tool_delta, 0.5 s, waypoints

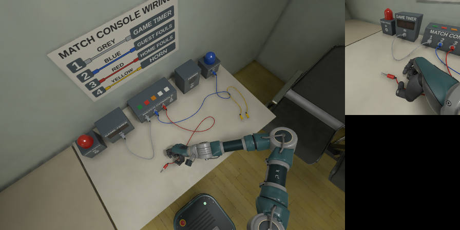R -42 994 138, -36 83 -43, -75 1 66, 12, tips 17 28 106, 18 67 108, 6 43 74, -10 40 66, -22 40 59. Base. Camera 1042, -4 92 38, 100 4 0

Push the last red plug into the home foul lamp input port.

R513508543501486498501t500500500i500500500m500501500l500500500 B500500500
